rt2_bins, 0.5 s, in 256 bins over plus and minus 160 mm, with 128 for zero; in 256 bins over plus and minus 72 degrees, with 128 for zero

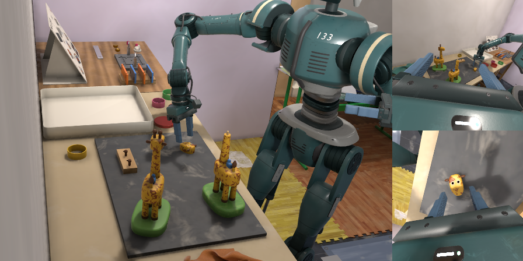R 369 -246 67, -6 21 -98, 97 26 0, 54. L 299 296 403, 56 -83 -7, -83 -54 -13, 110. Base. Camera 1291 849 845, -59 -66 -46, -78 63 9

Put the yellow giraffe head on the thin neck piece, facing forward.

0 126 132 117 128 128 129 130 128 128 128 128 128 128 0 128 128 128
